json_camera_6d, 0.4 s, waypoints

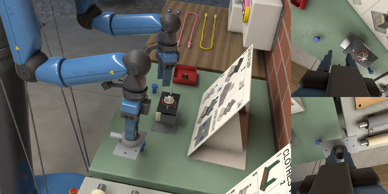R -41 101 1175, -8 84 53, -26 50 -83, 27. L 68 -66 1515, -8 84 53, 28 53 -80, 46. Base. Camera 1717, 8 -84 -53
{"right": {"position": [-0.041, 0.101, 1.175], "rotation": [0.963, 0.204, -0.174, -0.255, 0.496, -0.830], "gripper": 0.027}, "left": {"position": [0.068, -0.066, 1.515], "rotation": [0.956, -0.087, 0.281, 0.283, 0.528, -0.801], "gripper": 0.046}, "base": [0.000, 0.000, 0.000]}

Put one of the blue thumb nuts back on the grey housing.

{"right": {"position": [0.011, 0.039, 1.267], "rotation": [0.969, 0.191, -0.159, -0.236, 0.510, -0.827], "gripper": 0.000}, "left": {"position": [0.043, -0.071, 1.625], "rotation": [0.847, -0.232, 0.479, 0.527, 0.488, -0.695], "gripper": 0.046}, "base": [0.000, 0.000, 0.000]}
